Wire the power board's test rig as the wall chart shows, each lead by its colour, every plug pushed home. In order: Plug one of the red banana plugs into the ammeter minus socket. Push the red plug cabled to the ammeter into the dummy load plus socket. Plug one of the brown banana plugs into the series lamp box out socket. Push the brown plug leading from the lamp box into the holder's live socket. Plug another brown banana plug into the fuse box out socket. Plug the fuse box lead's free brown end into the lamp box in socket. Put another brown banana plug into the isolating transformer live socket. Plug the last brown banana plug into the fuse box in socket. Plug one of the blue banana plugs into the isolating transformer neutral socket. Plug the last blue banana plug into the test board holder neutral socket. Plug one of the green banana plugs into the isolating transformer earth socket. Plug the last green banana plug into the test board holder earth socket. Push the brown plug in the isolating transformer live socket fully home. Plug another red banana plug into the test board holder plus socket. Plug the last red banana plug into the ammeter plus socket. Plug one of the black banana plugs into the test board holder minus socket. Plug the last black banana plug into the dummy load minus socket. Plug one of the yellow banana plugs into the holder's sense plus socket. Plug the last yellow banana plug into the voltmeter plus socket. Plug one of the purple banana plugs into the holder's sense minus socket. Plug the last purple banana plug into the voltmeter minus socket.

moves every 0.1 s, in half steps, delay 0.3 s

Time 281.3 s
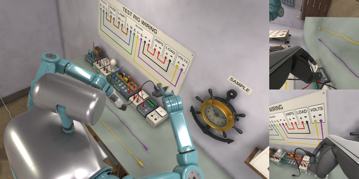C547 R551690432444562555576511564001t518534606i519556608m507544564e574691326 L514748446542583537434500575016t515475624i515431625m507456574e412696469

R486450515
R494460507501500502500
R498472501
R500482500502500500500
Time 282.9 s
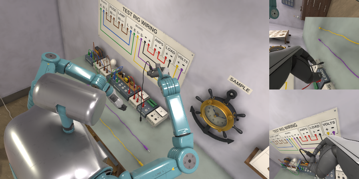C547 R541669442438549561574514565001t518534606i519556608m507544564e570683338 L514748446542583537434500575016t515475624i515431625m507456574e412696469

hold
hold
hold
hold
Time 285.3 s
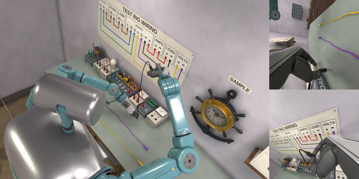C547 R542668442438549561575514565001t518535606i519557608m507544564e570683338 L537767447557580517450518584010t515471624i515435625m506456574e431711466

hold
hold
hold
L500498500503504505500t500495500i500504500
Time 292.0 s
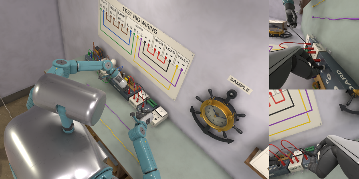C547 R543747438471550582594500533001t518535606i519556608m507544564e553736322 L519763499543583536434501575000t514462624i516442625m506455563e425704468

L493520504
L492518506
hold
L495518505
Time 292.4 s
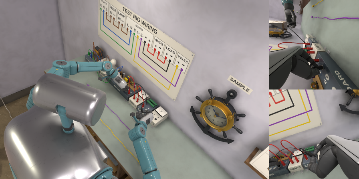C547 R543747438471550582594500533001t518535606i519556608m507544564e553736322 L519764499543583536434502575000t513462624i516442625m506455563e425706468

R500500502 L497518503
hold
L496520501
L494520499
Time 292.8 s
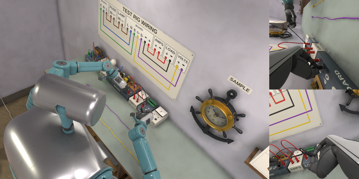C547 R542747438471550582594500533001t518535606i519556608m507544564e553736322 L519764499543583536434502575000t513461623i516442625m506455563e425706468

L492520500
L492520500t507478491
L489520502
L489520503
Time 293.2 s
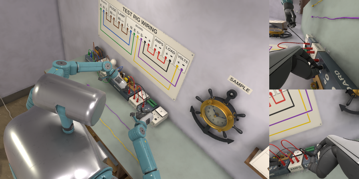C547 R542747438471550582594500533001t518535606i519556608m507544564e553736322 L519764499543582537434502575000t512461623i516442625m506455563e425706468

L491520504
L490520506
L493520504
L493522502
hold
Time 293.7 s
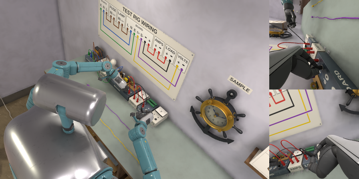C547 R543747438471550582594500533001t518535606i519556608m507544564e553736322 L519764499544582536434502575000t512461623i516441626m506455563e425706468

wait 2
L495514503
L498506501
L500500502
L500494500
L500494500
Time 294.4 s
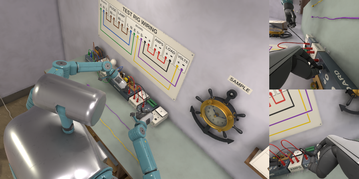C547 R542747438471550582594500533001t518535606i519556608m507544564e553736322 L519764499543582536434502575000t513461623i516441626m506455563e425706468

hold
hold
L498502501
L496508501
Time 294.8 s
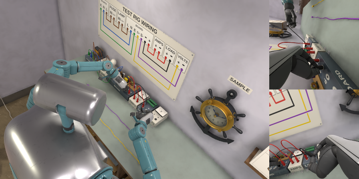C547 R542747439471550582594500533001t518535606i519556608m507544564e553736322 L519764499542583536434501575000t514462624i516442625m506455563e425705468

L496514501
L494518501
hold
hold
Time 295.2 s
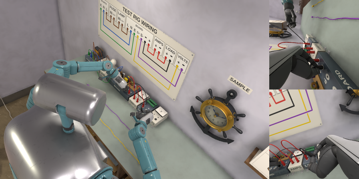C547 R542746438471550582594500533001t518535606i519556608m507544564e553736322 L519764499543583536434501575000t514462624i516442625m506455563e425705468

L496514501t505484494i504519493
L498510501t502494498i501507498e504494501
L498506500t500501500i499500500
R502500500502498500500 L498502500t499502500i498499500
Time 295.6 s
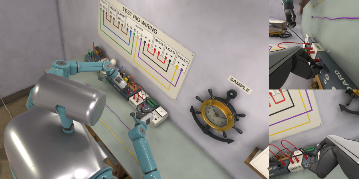C547 R542747438471550582594500533001t518535606i519556608m507544564e553736322 L519764499543583536434502575000t514462624i516442626m506455563e425706468

R511496498506496501500 L500500500t500502500i499499499
R521488497511494505500 Lt500502500i500498499
R532480494518488509500 Lt501506500i500495499m500500502
R539476491524486510500 L500498500t501508501i499493500m500499504
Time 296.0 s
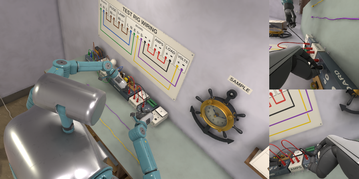C547 R543746438471549582594500534001t518535606i519556608m507544564e553736322 L519764499542583536434501575002t513464624i515439626m506455563e425705468

R535478490520488509500 L497492497i499496500m500501505
R522484493515490508500 L492484492t501504500i500497500m500502508
R513490497 L485472486t501502500i500499500
R504498499 L482460479498500500500m500500505
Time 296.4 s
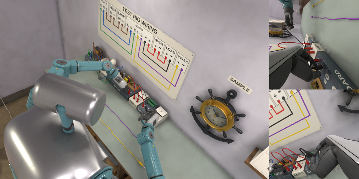C547 R549742437461536585591500541001t518535606i519556608m507544564e556735316 L519764499542583536434501575010t514470624i515435625m507454566e425704468

L492452467495504497500i500501500
L506452452491506496500
L520454435485508492500
L533454424480510489500m500500501e501492502
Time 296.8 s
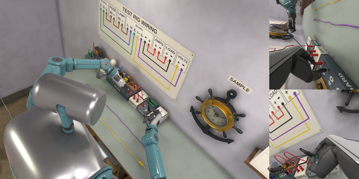C547 R551740436458531585590500544001t518535606i519556608m507544564e557733313 L516757495543583536434502575013t515473624i515433625m507456573e420701469

L538454419479512487500
L540452419479512487500
L540454419481512487500
L541454417480512489500
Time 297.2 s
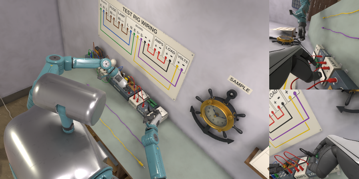C547 R551740436458531585590500544001t518535606i519556608m507544564e557734313 L521747481550583523439515578013t515473624i515433625m507456574e417699469

L539456417478512488500e525504500
L541454417479512487500
L540456419481512487500
L540460421481512487500
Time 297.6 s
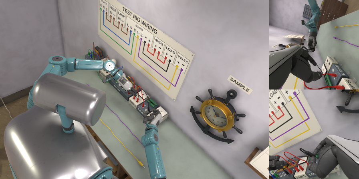C547 R551740436458531585590500544001t518535606i519556608m507544564e557734313 L530737462558581506448531580013t515473624i515433625m507456574e421700470

L543478432484510490500
L544496445489506493500e546516491
L544516463495502497500e542514490
L538526478e538516489
